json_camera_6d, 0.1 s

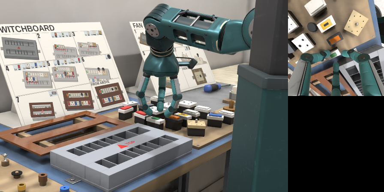R 40 35 1058, -4 97 23, -15 22 -96, 36, tips 0 -27 152, 23 13 153, -23 13 153. Base. Camera 340, 4 -97 -23
{"arm": {"position": [0.040, 0.035, 1.058], "rotation": [0.988, 0.074, -0.133, -0.146, 0.219, -0.965], "gripper": 0.036, "thumb": [0.000, -0.027, 0.152], "index": [0.023, 0.013, 0.153], "middle": [-0.023, 0.013, 0.153]}, "base": [0.000, 0.000, 0.000]}

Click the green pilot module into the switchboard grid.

{"arm": {"position": [0.040, 0.040, 1.059], "rotation": [0.988, 0.080, -0.132, -0.147, 0.230, -0.962], "gripper": 0.037, "thumb": [0.000, -0.026, 0.152], "index": [0.023, 0.013, 0.153], "middle": [-0.023, 0.013, 0.153]}, "base": [0.000, 0.000, 0.000]}
